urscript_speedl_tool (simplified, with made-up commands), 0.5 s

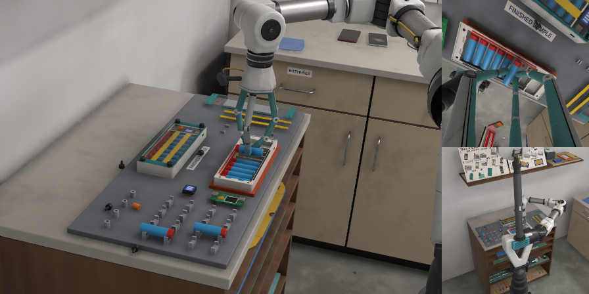R 117 703 1480, 0 100 1, 29 0 96, 10, tips 0 -23 199, 5 3 199, -4 3 199. Base. Camera 757, 3 43 90, 100 -7 0

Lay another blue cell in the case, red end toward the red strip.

speedl(in_tool([-0.002, 0.000, 0.016, 0.01, -0.02, -0.02]), a=5)
rq_move(255)
set_thumb([0.000, -0.012, 0.003])
set_index([0.019, 0.007, 0.008])
set_middle([-0.018, 0.009, 0.008])
set_base([0.000, 0.000, 0.000])
